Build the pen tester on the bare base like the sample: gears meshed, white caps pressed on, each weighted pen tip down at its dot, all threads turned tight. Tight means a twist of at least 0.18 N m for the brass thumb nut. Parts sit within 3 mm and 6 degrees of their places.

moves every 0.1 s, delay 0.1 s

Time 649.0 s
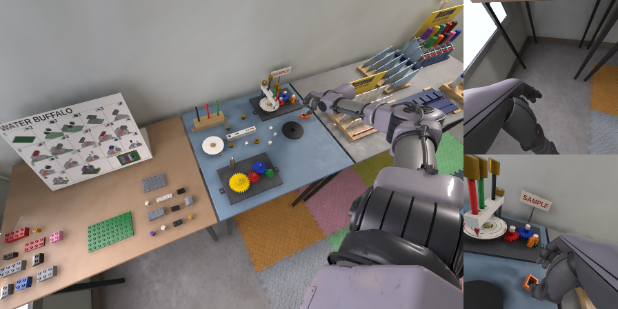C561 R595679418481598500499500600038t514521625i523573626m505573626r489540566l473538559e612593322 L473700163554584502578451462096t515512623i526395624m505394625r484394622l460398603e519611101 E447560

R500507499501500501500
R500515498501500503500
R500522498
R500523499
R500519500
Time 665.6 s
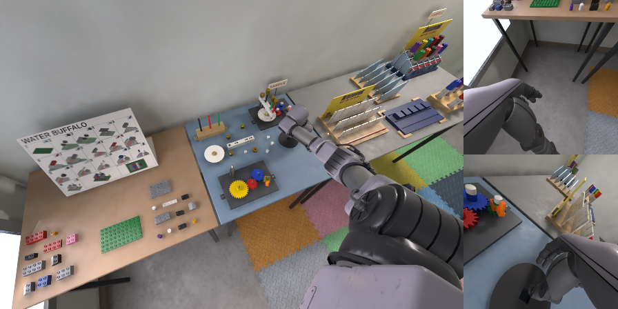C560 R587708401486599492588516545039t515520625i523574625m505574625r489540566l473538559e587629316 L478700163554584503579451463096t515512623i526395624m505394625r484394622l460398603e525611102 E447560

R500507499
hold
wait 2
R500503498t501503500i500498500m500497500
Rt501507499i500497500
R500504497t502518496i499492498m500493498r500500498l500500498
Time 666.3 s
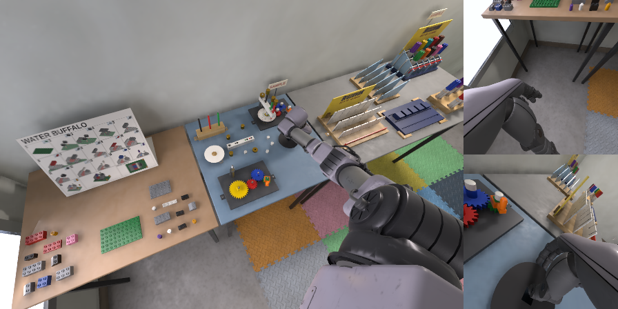C560 R587709401486599493588516546037t515520625i523572625m505572625r489540566l473538559e586629316 L478700163554584503579451463096t515512623i526395624m505394625r484394622l460398603e525611102 E447560

Rt503529492i499487497m500488496r500500497
Rt504534488i499484496m500486495r500500497l500500497
Rr500500497
Rt504534488i499484496m500486495r500500497l500500498
R500502497r500500497l500500498
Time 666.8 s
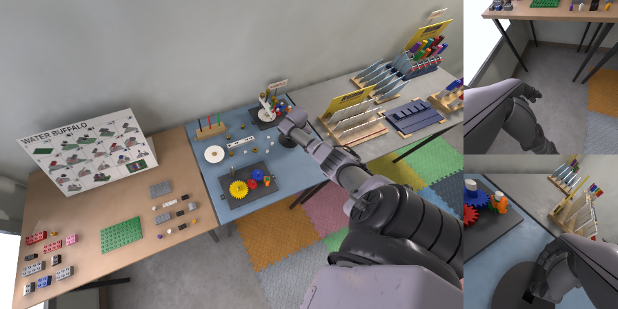C560 R587709401486599493588516546030t514524624i522569625m505569624r489540561l473538556e586629316 L478701163554584503579451463096t515512623i526395624m505394625r484394622l460398603e525611102 E447560

R496497494500497499500r500501497l500500498
R491492490500493500500r500501497l500501498
R487490486500488500500
R485490485500484500500r500501498l500501498
R482491482500481500500
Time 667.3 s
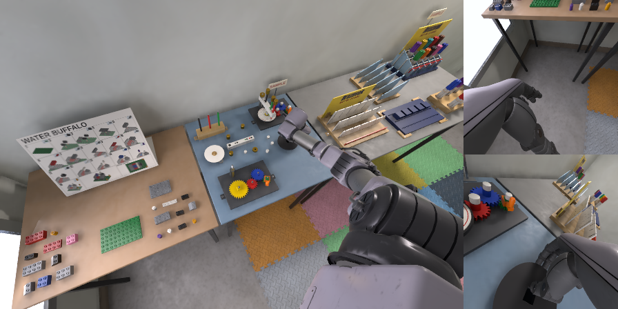C560 R582706396487599491580516558029t513524624i522568625m505569624r488542557l473539553e596628311 L478700163554584503579451463096t515512623i526395624m505394625r484394622l460398603e525611102 E447560

R482492482500481501500
R482492482500481501500t506534487r500501499l500501499
R482492482499480501500
R483492481499480501500
R483493481499481501500
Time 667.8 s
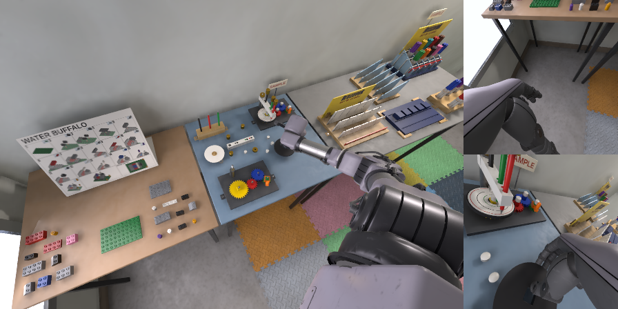C560 R573702386491599487555516582029t513524624i522568625m505569624r488543555l472540551e609623307 L478700163554584503579451463096t515512623i526395624m505394625r484394622l460398603e525611102 E447560

R483493481500481501500
R482493481500481501500
R483493481499481500500
R483493481499481500500t507534487
R482493481499481501500
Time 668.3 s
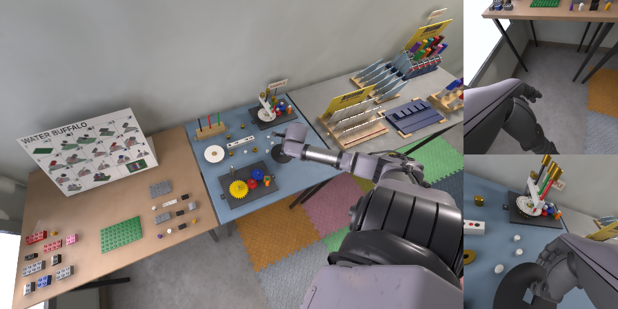C560 R565698376496599484525516596029t513524624i522568625m505569624r488543555l472540551e617617305 L478700163554584503579451463096t515512623i526395624m505394625r484394622l460398603e525611102 E447560

R482494481499481501500
R483494481500481501500
R483494481500481501500
R483494480499481501500
R482494481499481500500
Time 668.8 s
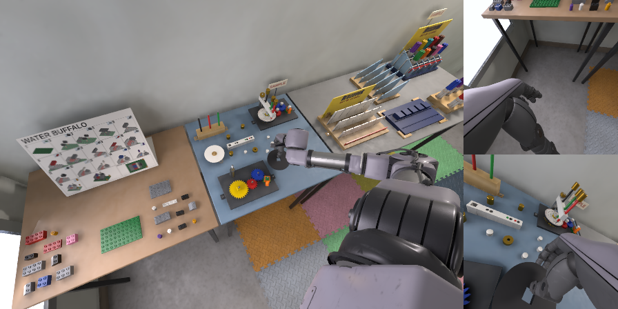C560 R556695365500599483491517598029t514524624i522569625m505568624r488543555l472540551e621613304 L478700163554584503579451463096t515512623i526395624m505394625r484394622l460398603e525611102 E447560

R483494481499481500500
R482494480499480500500
R483495481499481500500
R481495481499481501500
R482495481499481501500
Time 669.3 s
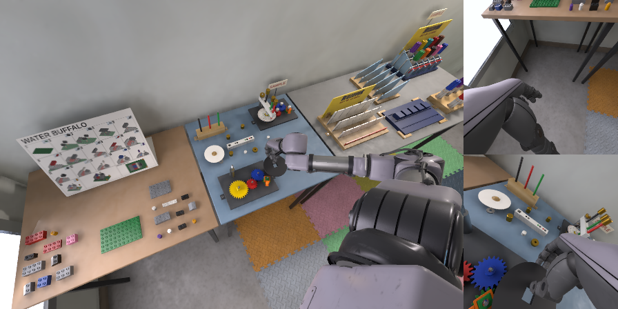C560 R547692355506598483458518589029t514524624i522569625m505568624r488543555l472540551e622612303 L478700163554584503579451463096t515512623i526395624m505394625r484394622l460398603e525611102 E447560

R482495480499481500500
R482495481500481500500t507535486m500488496
R481496481499481501500
R481496481499481500500
R481496481499481500500
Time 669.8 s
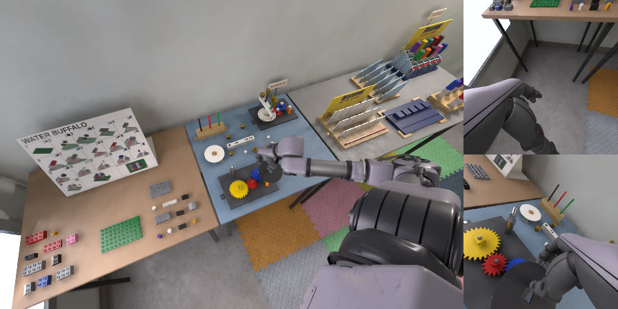C560 R539690346511598486431518570029t516524624i522569625m505568624r488543555l472540551e621616300 L478700163554584503579451463096t515512623i526395624m505394625r484394622l460398603e525611102 E447560

R480497480499481500500
R480497480499481500500
R480497481499481500500
R480498482499481500500t504534486
R480499483500481500500
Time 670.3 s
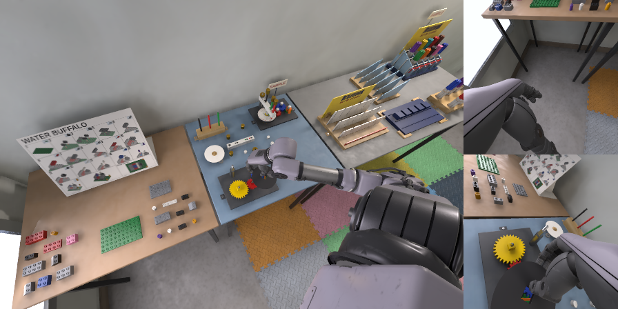C560 R529689336516598489411519543029t516524624i522569625m505568624r488543555l472540551e615627294 L478700163554584503579451463096t515512623i526395624m505394625r484394622l460398603e525611102 E447560

R479499483500481500500
R479500483499480500500
R478501484499481500500
R478502485499481499500
R477503486500481499500
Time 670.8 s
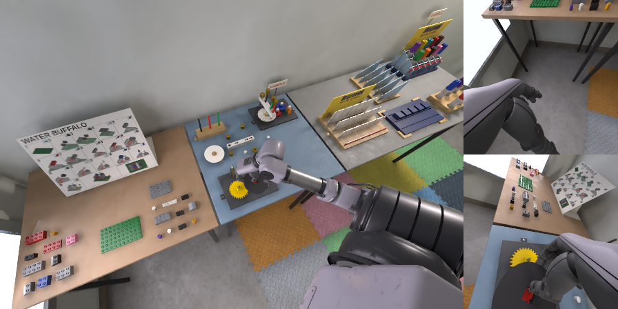C560 R518689327518598494402519511029t515524624i522569625m505569624r488543555l472540551e601640286 L478700163554584503579451463096t515512623i526395624m505394625r484394622l460398603e525611102 E447560

R477504487500481500500
R476506488499481500500
R476508490499480499500
R477510493500481499500
R480511495500483500500
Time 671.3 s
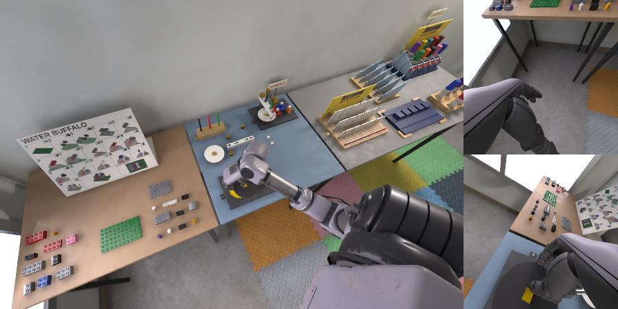C560 R506693322520598501405519477029t515524624i522569625m505569624r488543555l472540551e580650279 L478700163554584503579451463096t515512623i526395624m505394625r484394622l460398603e525611102 E447560

R485512496500486500500
R492513498500491500500
R497513500
R500509500
hold
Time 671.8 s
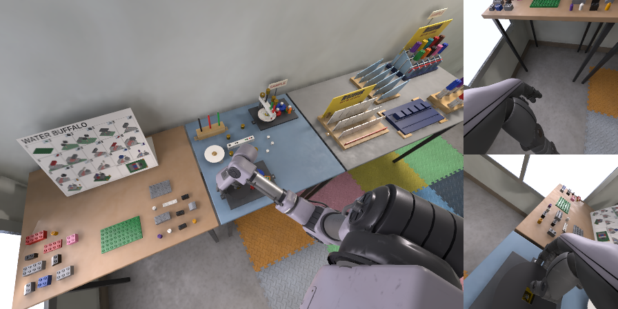C560 R502699321519598503409519464029t515524624i522569625m505569624r488543555l472540551e572652277 L478700163554584503579451463096t515512623i526395624m505394625r484394622l460398603e525611102 E447560

hold
hold
R503497501499499501500
R505496501498498503500
R505497502
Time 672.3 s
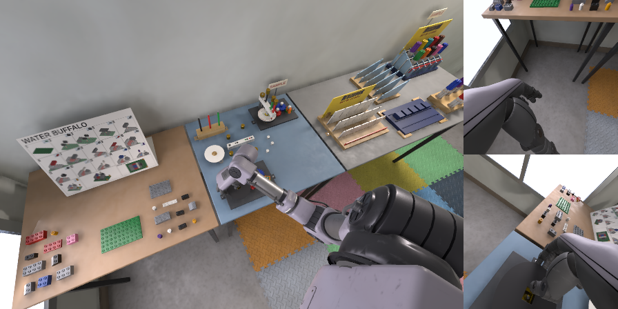C560 R503698321518598502409517463029t514525624i522569625m505569624r488543555l472540551e575651279 L478700163554584503579451463096t515512623i526395624m505394625r484394622l460398603e525611102 E447560

R502500501
R499503499
R499504499
R500506500
R501506501
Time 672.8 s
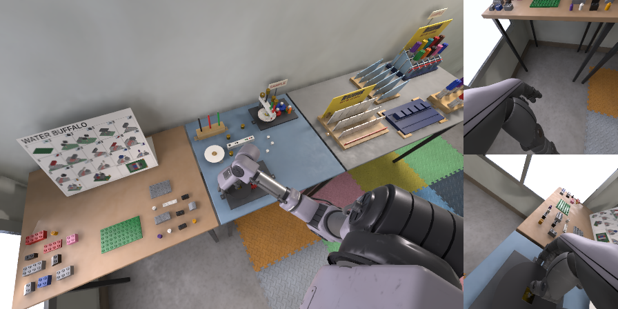C560 R503700321517599502409516462029t514525624i522569625m505569624r488543555l472540551e576651279 L478700163554584503579451463096t515512623i526395624m505394625r484394622l460398603e525611102 E447560

R500504500
hold
hold
hold
Rt503518495i499492498m500494499
Rt499500500i500499500m500499500
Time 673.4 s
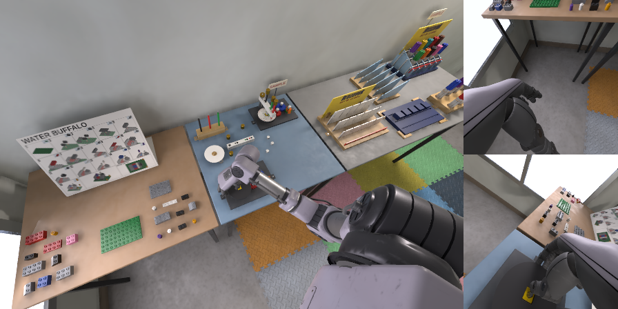C560 R503701321517599502409516462030t514524624i522569625m505569625r488543555l472540551e575651278 L478700163554584503579451463096t515512623i526395624m505394625r484394622l460398603e525611102 E447560

Rt500499500i500501500m500501500
hold
Rt500498500i500501500m500501500
Rt500498500i500501500m500501500
Rt500496500i500504500m500504500
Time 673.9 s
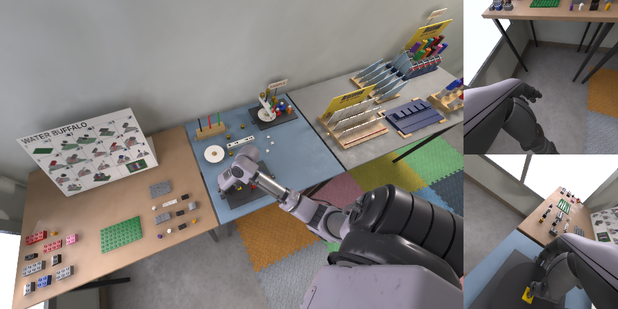C560 R503701321517599502409516462033t514523624i523571625m505571625r488543555l472540551e575651278 L478700163554584503579451463096t515512623i526395624m505394625r484394622l460398603e525611102 E447560

R500499500t500496500
R500498500t500495500i500501500m500501500
R501497500t500495500i500499500m500499500
R501497501i500498500m500497500
Rt500496500
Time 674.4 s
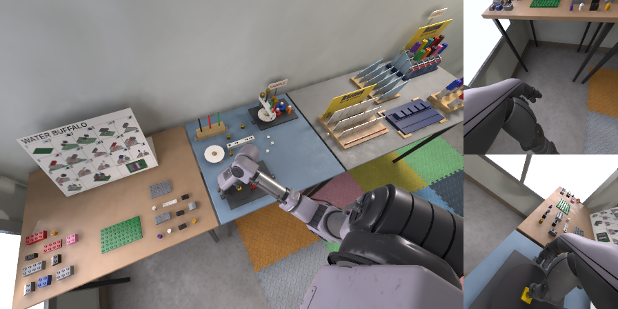C560 R503700321517599502409516462038t515520624i523573625m505572625r488543555l472540551e576651279 L478700163554584503579451463096t515512623i526395624m505394625r484394622l460398603e525611102 E447560

hold
hold
R500490500t500493500i500503500m500503500r500499503l500499502
R500481502t500489500i501507500m500507500r500499505l500499504
R497478508500502501500t500490500i501510500m500510500r500499505l500499504
R495484514500505501500t500493500i501510500m500512500r500499505l500499505
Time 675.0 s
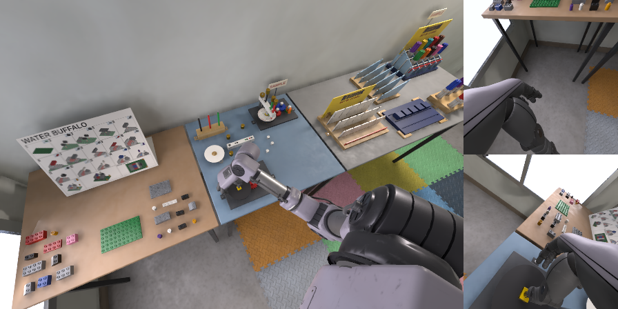C560 R503695322517599502409516462050t515511624i523577625m505576625r488542559l473539554e576650281 L478700163554584503579451463096t515512623i526395624m505394625r484394622l460398603e525611102 E447560

R495488519500507502500t500494501i501510500m500512501r500499505l500499504
R495491522500507502500t500493501i501511500m500511501r500499504l500499503
R496493523501507502500t500491500i501511500m500511500r500499503
R496495522501507502500t500490500i501511500m500511500l500500501
R496497523501507503500t500489499m500511499
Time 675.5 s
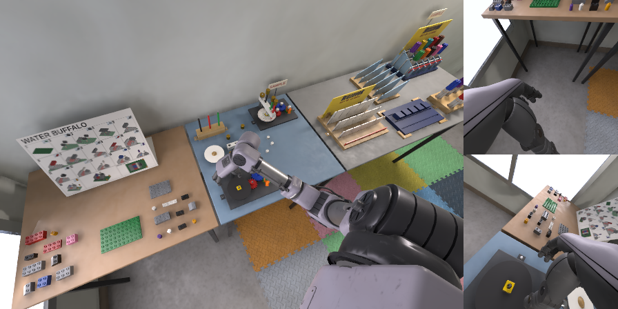C560 R500689332514599501405514473081t515499624i525595626m505595626r489540566l473538559e577648290 L478700163554584503579451463096t515512623i526395624m505394625r484394622l460398603e525611102 E447560

R496498524501507503500t501491499i501508499m500510500
R496499523501507502500i501506499
R496499523501507502500m500503500
R496500523501507502500t500499500
R497500523501507502500
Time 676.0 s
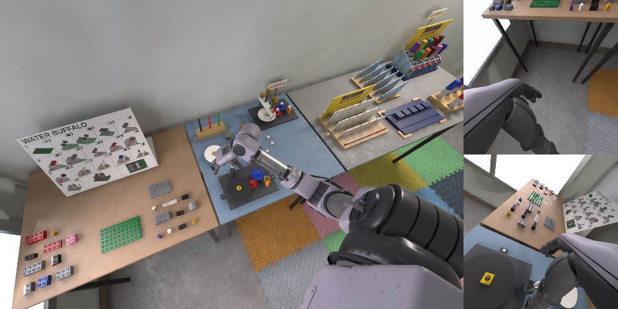C560 R498689343510600500402510486096t515488623i526606624m505606626r489540566l473538559e576645297 L478700163554584503579451463096t515512623i526395624m505394625r484394622l460398603e525611102 E447560

R496501523501507502500
R496502522501507502500
R495502522502507502500
R495502522502507502500
R493503522502507502500
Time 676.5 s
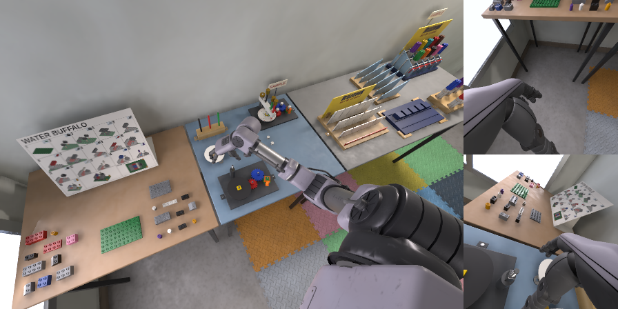C560 R495689355507600501400507498096t515488623i526606624m505607625r489540566l473538559e573643301 L478700163554584503579451463096t515512623i526395624m505394625r484394622l460398603e525611102 E447560

R493504522502507502500
R491505521502506502500
R490506519501506502500
R487507518501507502500
R486508516502507502500
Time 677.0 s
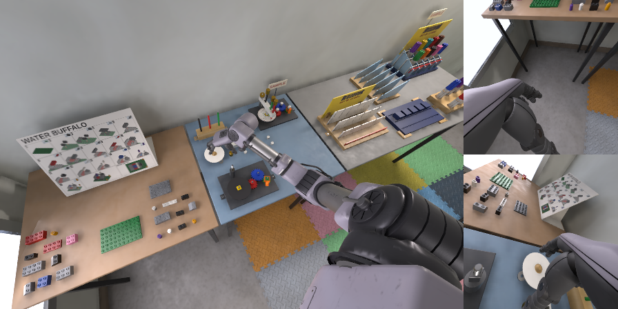C560 R491692366503600502401503510096t515488623i526606624m505607625r489540566l473538559e565642304 L478700163554584503579451463096t515512623i526395624m505394625r484394622l460398603e525611102 E447560

R484509514502507502500
R483509511502507502500
R482510509502507502500
R483510505502506501500
R489507503502504501500
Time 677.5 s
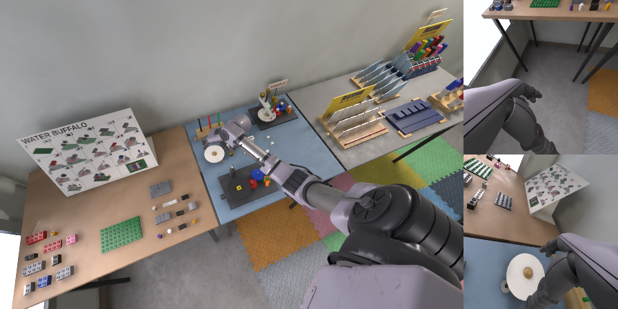C560 R482697372500600504403499522096t515488623i526606624m505607625r489540566l473538559e554643303 L478700163554584503579451463096t515512623i526395624m505394625r484394622l460398603e525611102 E447560

R496503501501502500500
hold
hold
R498510498500500497500
R496520496499500494500
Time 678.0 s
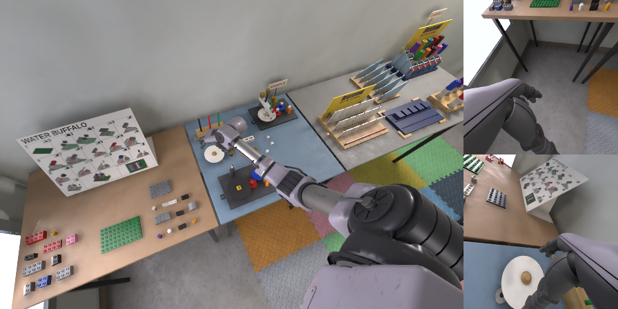C560 R480698373500600506403499525096t515488623i526606624m505607625r489540566l473538559e552643302 L478700163554584503579451463096t515512623i526395624m505394625r484394622l460398603e525611102 E447560

R495522495498500494500
R498516498
R502511499
R504507499501500502500
R503504499502500505500
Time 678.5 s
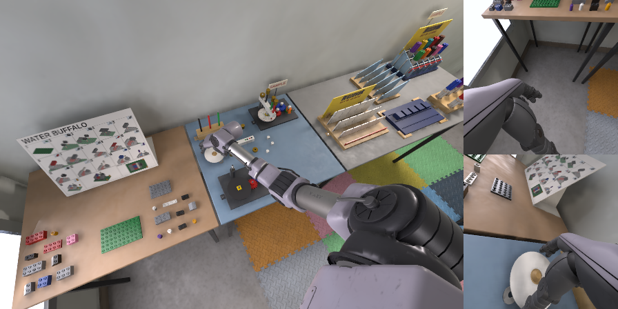C560 R480707371507600504403506525096t515488623i526606624m505607625r489540566l473538559e548643301 L478700163554584503579451463096t515512623i526395624m505394625r484394622l460398603e525611102 E447560

R503504500502500506500
R502502500501500505500
hold
R500500500
hold
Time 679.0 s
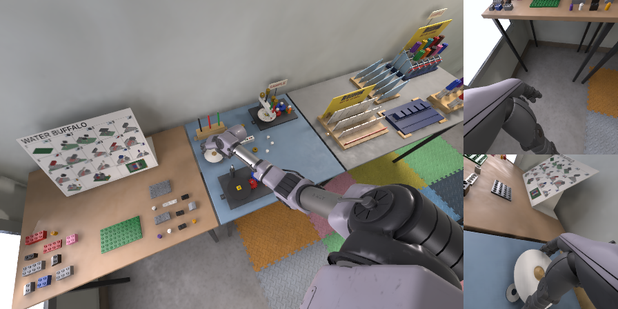C560 R480708371500600506403498525096t515488623i526606624m505607625r489540566l473538559e551644301 L478700163554584503579451463096t515512623i526395624m505394625r484394622l460398603e525611102 E447560

hold
R499500500
R499501501t500503501i500498501m500498500
Rt500507501i500495501m500495500
Rt500502501
Rt500499500i500501500m500495500
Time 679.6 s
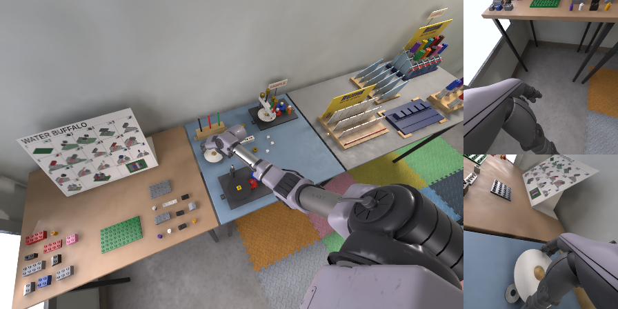C560 R480708371500600506403498525096t515490623i526603625m505603625r489540566l473538559e551643301 L478700163554584503579451463096t515512623i526395624m505394625r484394622l460398603e525611102 E447560

Rt500506502i500497501m500499500
Rt500509502m500501500r500500498l500500499
Rt500508502i500496501l500500498
Rm500499500r500500497
R499499500
R499494500l500500499
